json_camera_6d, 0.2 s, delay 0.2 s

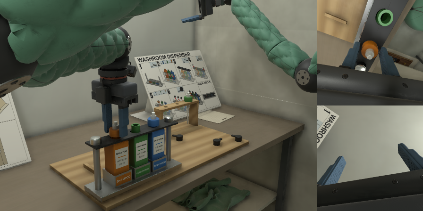R 99 -407 1332, -96 27 -2, -19 -73 -66, 110. L -105 59 792, 0 96 28, 79 17 -59, 41. Base. Camera 444, 0 -96 -28
{"right": {"position": [0.099, -0.407, 1.332], "rotation": [0.191, 0.630, -0.753, -0.189, -0.729, -0.658], "gripper": 0.110}, "left": {"position": [-0.105, 0.059, 0.792], "rotation": [0.611, -0.225, 0.759, 0.791, 0.169, -0.587], "gripper": 0.041}, "base": [0.000, 0.000, 0.000]}

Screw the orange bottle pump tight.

{"right": {"position": [0.099, -0.407, 1.332], "rotation": [0.191, 0.629, -0.753, -0.188, -0.730, -0.657], "gripper": 0.110}, "left": {"position": [-0.106, 0.060, 0.792], "rotation": [0.610, -0.226, 0.759, 0.792, 0.168, -0.587], "gripper": 0.001}, "base": [0.000, 0.000, 0.000]}
